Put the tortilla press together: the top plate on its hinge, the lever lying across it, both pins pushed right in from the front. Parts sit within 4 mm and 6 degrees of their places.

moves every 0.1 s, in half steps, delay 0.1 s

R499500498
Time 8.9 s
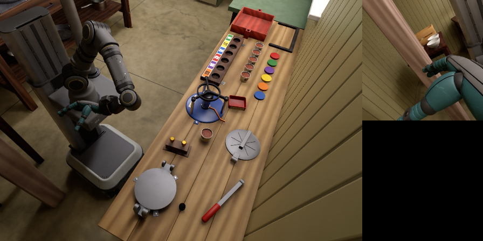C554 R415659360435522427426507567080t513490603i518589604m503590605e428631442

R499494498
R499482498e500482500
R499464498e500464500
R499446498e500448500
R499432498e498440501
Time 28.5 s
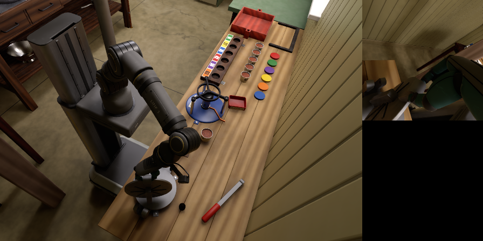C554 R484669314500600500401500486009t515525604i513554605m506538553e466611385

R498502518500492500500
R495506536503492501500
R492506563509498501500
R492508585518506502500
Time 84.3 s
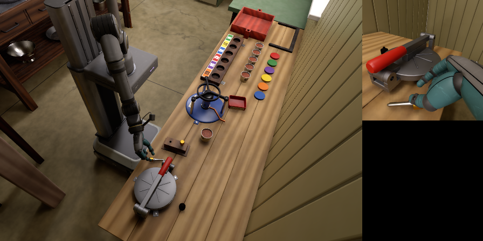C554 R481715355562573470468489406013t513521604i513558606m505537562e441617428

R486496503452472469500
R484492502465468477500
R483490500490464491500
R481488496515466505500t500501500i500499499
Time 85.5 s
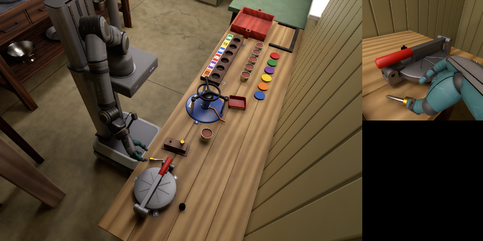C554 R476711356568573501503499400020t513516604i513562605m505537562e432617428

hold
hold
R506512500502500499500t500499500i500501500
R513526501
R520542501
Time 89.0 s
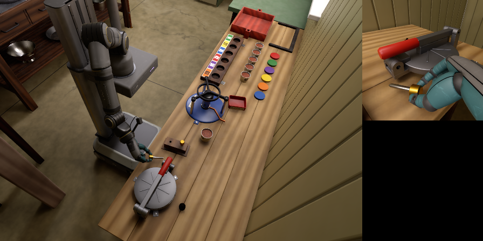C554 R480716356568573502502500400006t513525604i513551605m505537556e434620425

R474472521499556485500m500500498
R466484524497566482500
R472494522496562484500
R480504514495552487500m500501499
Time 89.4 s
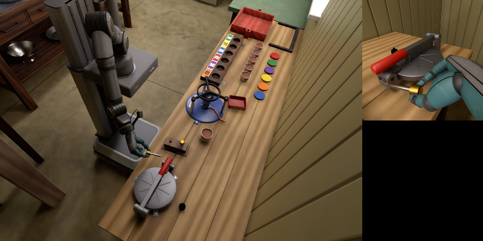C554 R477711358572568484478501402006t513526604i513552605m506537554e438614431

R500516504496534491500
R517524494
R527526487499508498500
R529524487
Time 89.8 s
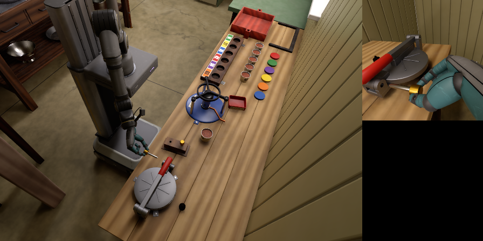C554 R476712358570563466456501410006t513526604i513552605m506538553e444615431

R522516490
hold
hold
hold
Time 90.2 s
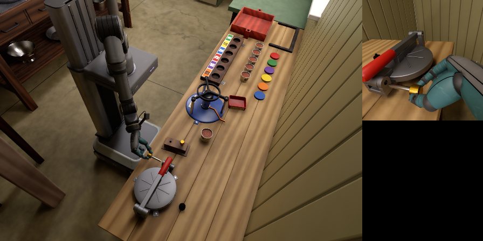C554 R479715357570563466455501411006t513526604i513552605m506538553e445617429

hold
R505500496499502496500
R509500495497502493500
R513500491
R514500492
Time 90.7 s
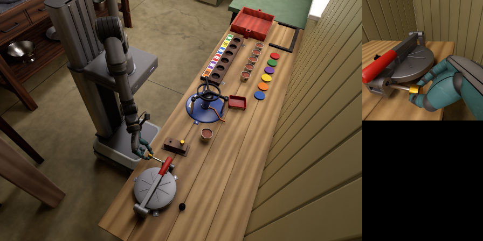C554 R480715356571561465455501411006t513526604i513552605m506538553e446618429

hold
hold
hold
hold
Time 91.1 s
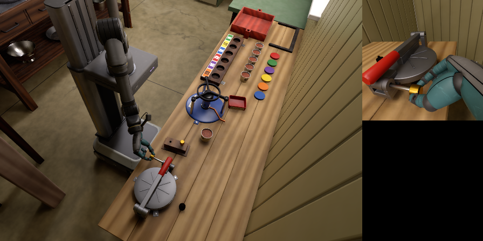C554 R482715355571560464455501411006t513526604i513552605m506538553e446619428

R507500495t502521492i504479491
R512498493t503528487i506472486
R523498487t503529486i506471485
R530498484t504530486i506470484
R540500480
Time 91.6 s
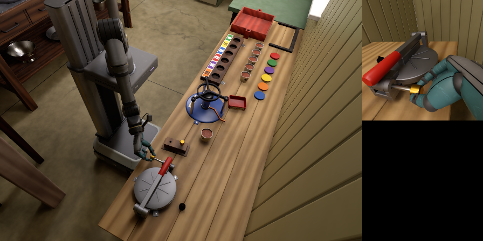C554 R483715354571560464454501411005t512527604i513552605m506538553e447619428

R546500480
R544500481
R542500482
R537500484
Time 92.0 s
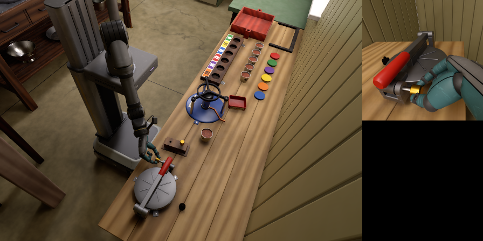C554 R489715351571560464454501411006t511526604i513551605m506538553e450621427

R531500486
Rt506531485m500500499
hold
hold
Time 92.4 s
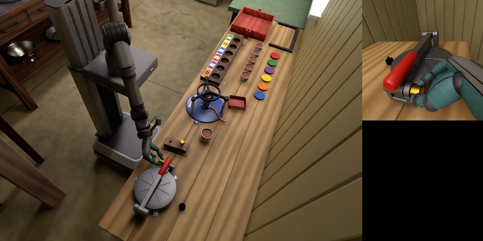C554 R492715350571560464454501411006t511526604i513551605m506538553e451622427

hold
R507500497498500501500t504517494i503484494
R502502499t501500500i500499500
Rt500499500i500501500
Rt500499500i500501500
Rt500499500i500502500
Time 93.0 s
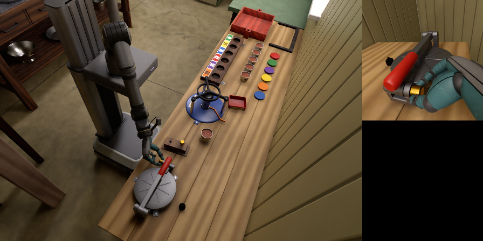C554 R492715350571560464454501411009t511524604i513553605m506538552e452622427

R498498501t500498500i500502500
R485488506t501494500i500506500m500499504
R473474513t501495500m500498506
R461452521498496505500t501497500m500498506
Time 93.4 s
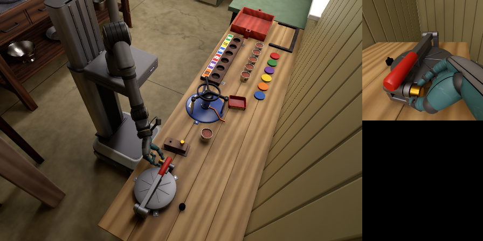C554 R491714350571560464454500411014t511520604i513557605m506537554e451621427

R459434527493490509500t501500500m500500505
R477434528484478521500m500501504
R499444524475468531500
R523460521466456541500
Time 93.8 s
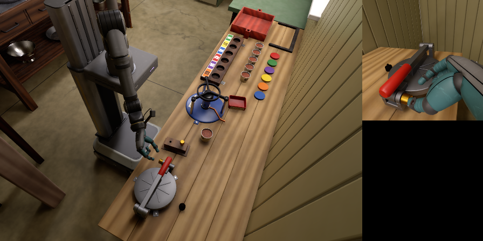C554 R485706354569563465460494409016t512519604i513560605m506536561e447614433

R539470519460450547500m500500501
R546478519457448551500
R550480519454448552500
R548484520454448552500
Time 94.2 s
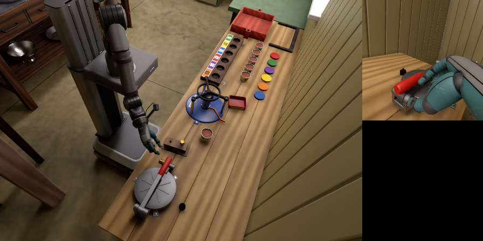C554 R491701358561573468489468406016t512519604i513560605m506537562e448612436

R549488522454448552500
R547492523454446554500
R546494525455446556500
R544494526456446558500
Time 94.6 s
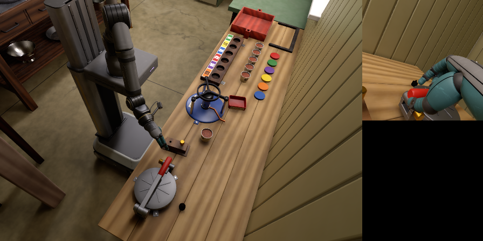C554 R498699361548580465527448419016t512519604i513560605m506537562e451611438

R543496528458446557500
R541496529460446558500
R539496530462446557500
R535496529465444559500
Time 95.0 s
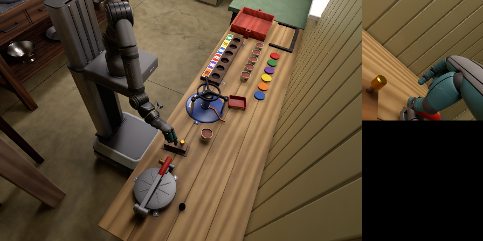C554 R504699365533584458564447444016t512519604i513560605m506537562e453610440

R533496530465442559500
R531498531467442558500
R529496530467440558500
R529496530466438556500
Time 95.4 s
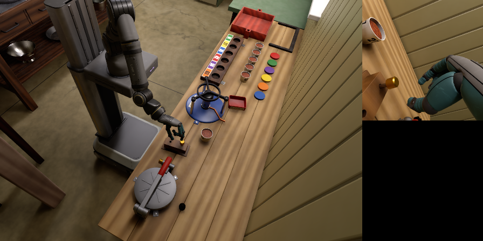C554 R509699369521584450590464477016t512519604i513560605m506537562e454609443

R526498529467438553500
R523498526469444548500
R519498523475452540500
R512498515482468526500
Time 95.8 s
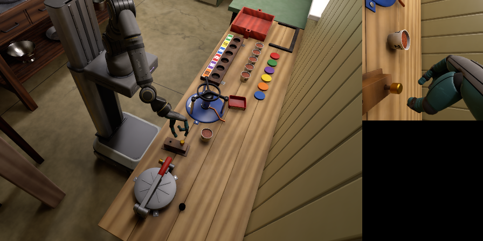C554 R512698373515580441599491512016t512519604i513560605m506537562e455607446

hold
hold
hold
hold
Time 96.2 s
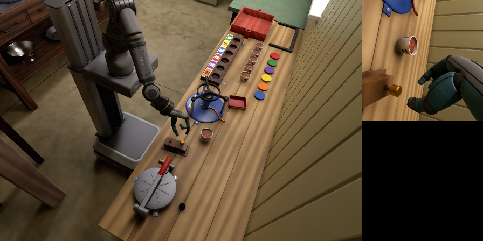C554 R513698375514577438597500522016t512519604i513560605m506537562e455607447

R500512496t500496500i499503500
R501524491502500499500i499504500
R503542486
R504552481
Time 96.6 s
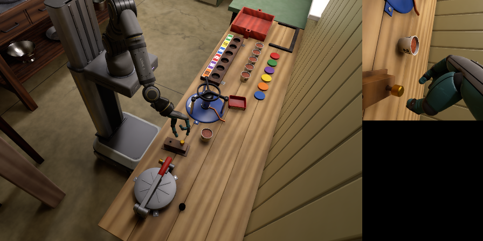C554 R514700374514577438597500523021t512516604i512563605m506537562e456608446

R504554481
R502548484501500502500
R503532490
hold
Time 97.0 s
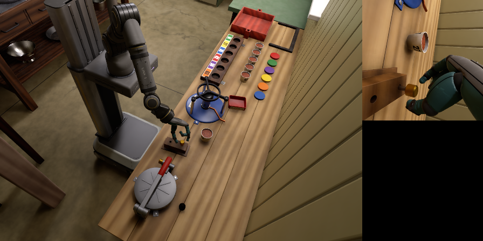C554 R514708372514578439597500523022t512515604i512564605m506537562e459612441

hold
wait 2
Rt500502500i500497500
Rt500505500i500495500
Ri500495500
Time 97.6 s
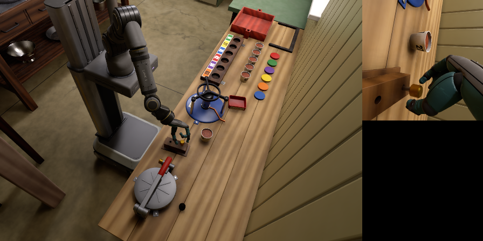C554 R514709371514578439597500523020t512516604i512562605m506537562e460613440

Rt500504500i500495500
Rt500503500i500495500
Rt500503500i500495500
Rt500503500i500495500
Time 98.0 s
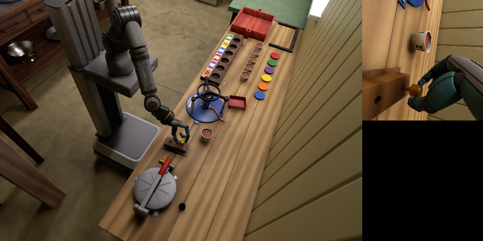C554 R514709371514578439597500523012t512521604i512556605m506537562e460613440

Rt500503500i501495500
Rt500504500i501494500
R499500498t500499500i500498499
Rt501507498i501491497m500500499
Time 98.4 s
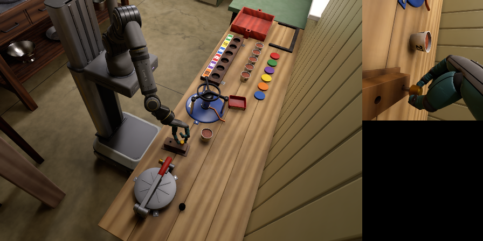C554 R514709371514578439597500523009t513523604i513553606m506537562e460613440

Rt502515495i503485494m500500497
R500496500t502520493i503481492
R500480500m500500497
R500456500t501519494m500500497
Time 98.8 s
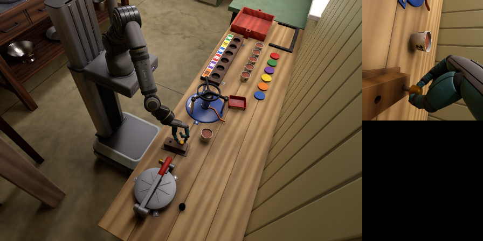C554 R514709371514578439597500523006t513525604i513551605m506537560e460613440

R500432500
R499414498501500497500m500500497
R495408493503504497500
R488410485505510492500
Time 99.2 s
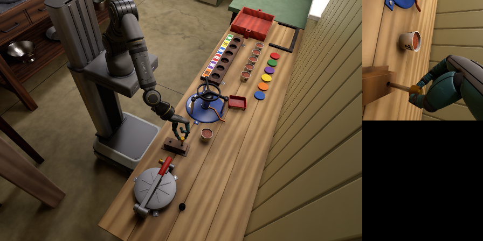C554 R514699371514578439597500523006t513525604i513551605m506537556e457610443

R471428470512524482500m500500498
R454448458521538471500
R440468444527550460500
R431480437530556454500m500501498
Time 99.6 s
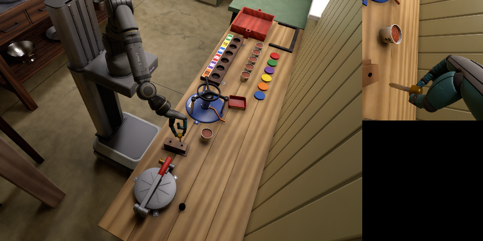C554 R510688367515581443599489510006t513525604i513551605m506537554e453606447

R427486432532560449500
R421490429533560447500
R421494429532560445500
R419498428533560442500
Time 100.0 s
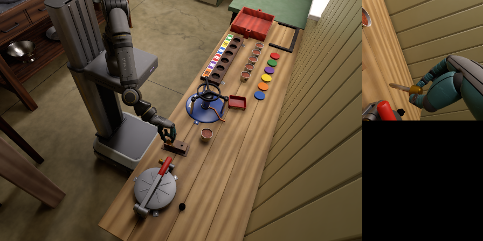C554 R498686357520585452590464475007t513525604i513551605m506538552e450607445

R419506428533558442500
R418514426535558441500
R416520427538556443500
R416526425540556444500
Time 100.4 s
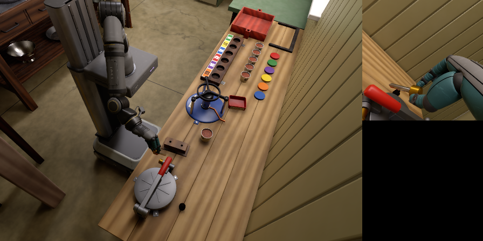C554 R486687346533585459563448442007t512525604i513551605m506538552e447610439

R414530426542558443500
R413534424546558442500
R413538424547560443500
R413540424548558445500
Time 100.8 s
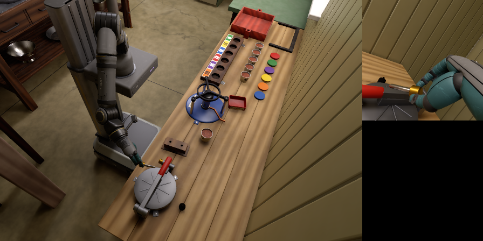C554 R473692335548581467525451417007t512525604i513551605m506538552e444615431

R416540427546558448500
R420538430545556449500
R422536431545554449500
R425536434542554452500t503519494
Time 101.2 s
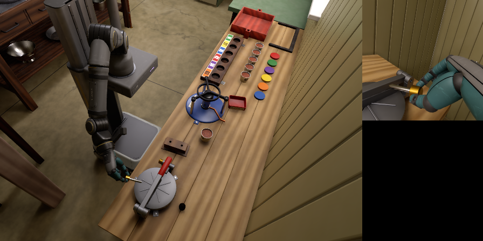C554 R461698324561573469486472405007t512525604i513551605m506538552e439622424

R438536440537548458500
R458536447528540466500
R489536459519526478500
R514532469
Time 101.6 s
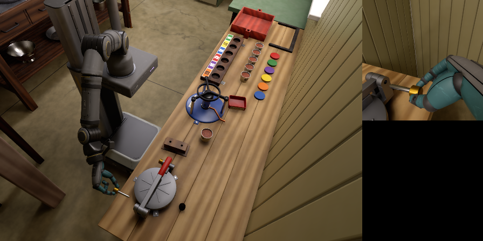C554 R452704315569565467459496409007t512525604i513551605m506538552e433629419

R526528477
R530524484
R522516490500502500500
hold
